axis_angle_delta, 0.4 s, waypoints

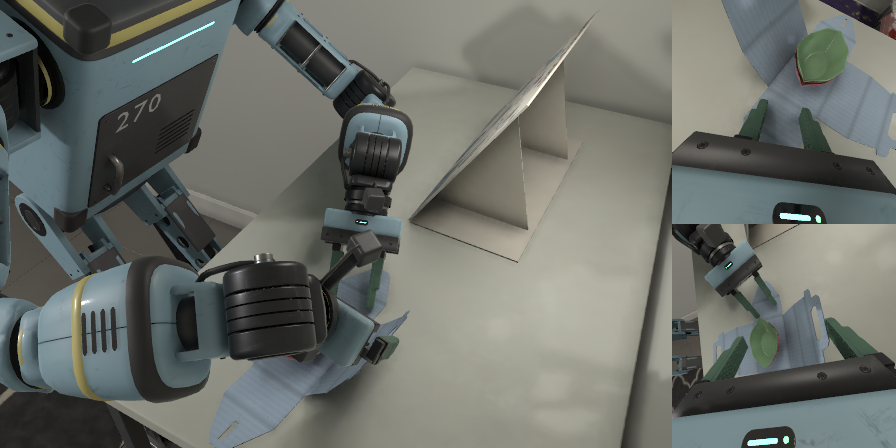R 571 -201 946, -5 68 -73, 99 -8 -14, 110. L 513 -82 837, 22 -71 -67, -96 -29 0, 45. Base. Camera 783 -577 1443, -39 66 -64, 86 51 0

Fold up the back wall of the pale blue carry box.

right position: -6.7 -0.9 1.7; rotation: -0.18 -0.98 0.09 2.8; gripper: 11.0
left position: 0.0 0.1 -0.8; rotation: 0.93 0.37 0.07 1.0
base: 0.0 0.0 0.0
